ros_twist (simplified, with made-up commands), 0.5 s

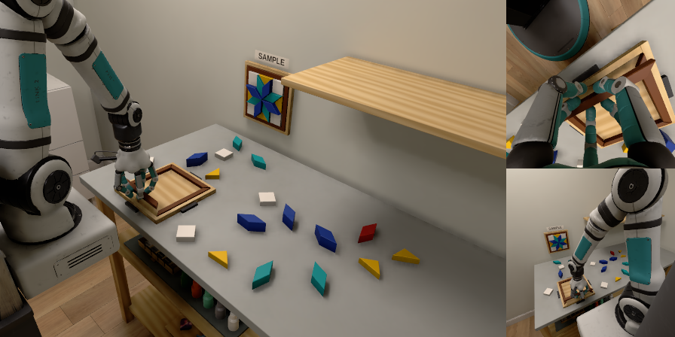R 352 134 55, 1 -1 -100, 100 -1 1, 33, tips 0 -23 145, 21 -9 145, 15 21 146, -15 21 146, -23 -9 146. Base. Camera -114 -735 722, 64 56 -52, 68 -73 4

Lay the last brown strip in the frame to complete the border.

twist: {linear: {x: -0.004, y: 0.004, z: -0.020}, angular: {x: 0.00, y: 0.00, z: 0.00}}
gripper: {position: 0.019}
thumb: {thumb_x: 0.000, thumb_y: 0.000, thumb_z: 0.000}
index: {index_x: 0.000, index_y: 0.000, index_z: 0.000}
middle: {middle_x: 0.000, middle_y: 0.000, middle_z: 0.000}
ring: {ring_x: 0.000, ring_y: 0.000, ring_z: 0.000}
little: {little_x: 0.000, little_y: 0.000, little_z: 0.000}
cmd_vel: {linear: {x: 0.000, y: 0.000}, angular: {z: 0.000}}
